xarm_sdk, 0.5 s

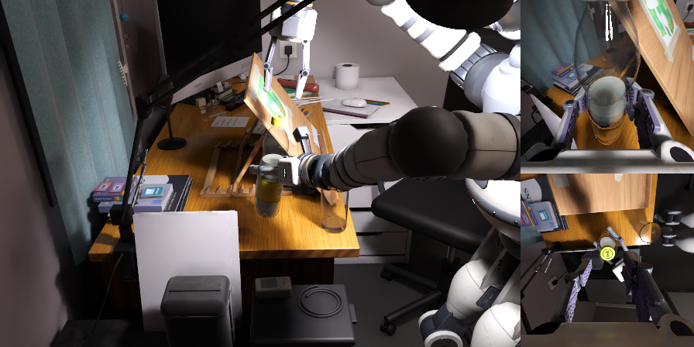R 457 -83 344, 17 6 -98, -98 12 -16, 51. L 495 -83 159, 58 -75 -32, -81 -56 -17, 55. Camera 465 815 608, 5 -89 -46, -100 -3 -5
right.set_servo_cartesian([457.1, -82.6, 343.6, -170.9, 4.3, -96.6])
right.set_gripper_position(365)
left.set_servo_cartesian([495.0, -83.1, 159.5, -152.1, -69.1, -81.9])
left.set_gripper_position(388)

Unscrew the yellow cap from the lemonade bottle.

right.set_servo_cartesian([461.6, -82.0, 311.5, -170.6, 3.9, -96.4])
left.set_servo_cartesian([494.7, -82.9, 160.2, -151.9, -69.0, -82.0])
left.set_gripper_position(328)
